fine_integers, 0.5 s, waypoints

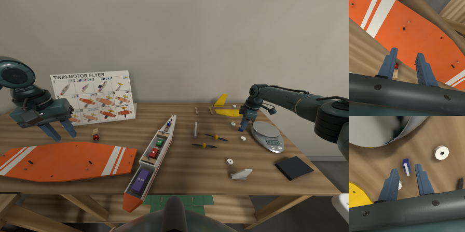R 610 -383 43, -1 0 -100, -92 39 1, 30. L 392 366 198, 1 0 -100, -40 92 -1, 34. Base. Head 0 38. Camera 116 0 495, 79 0 -62, 0 -100 0
60979,-38326,4253,17287,-26180,-125,3005,39202,36647,19803,-6415,30624,-77,3414,0,0,0,-4,6626

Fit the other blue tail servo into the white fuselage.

60892,-38278,2486,17306,-26207,74,3005,39172,36659,19833,-6414,30623,-76,3414,9,17,-4,-34,6607
